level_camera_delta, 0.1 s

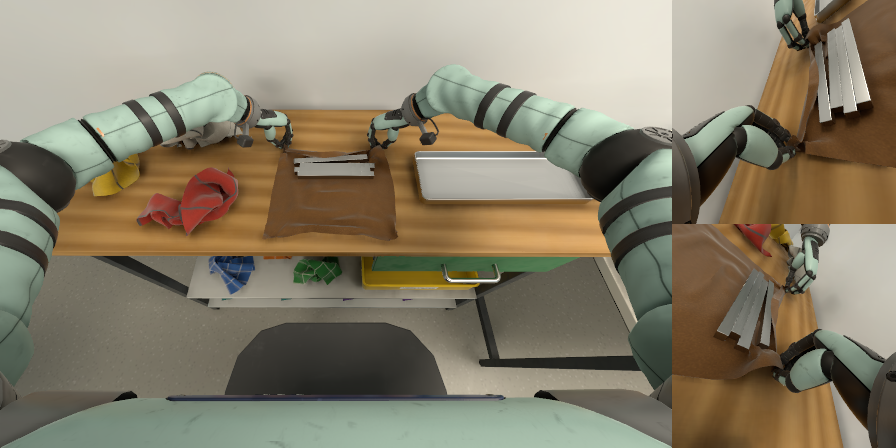R 109 486 473, -2 100 1, -92 -2 39, 0, tips 13 38 102, 18 48 105, 3 46 104. L -135 487 483, 2 100 2, -78 3 -63, 0, tips 13 -36 102, 19 -47 105, 4 -45 103. Base. Head 0 55. Camera 1354, 0 88 47, 100 0 0

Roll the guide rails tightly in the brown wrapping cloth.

R500500501t501507497i499491497m500499500 L499500501t502491496i498509497m500500500 B500500500 E499500
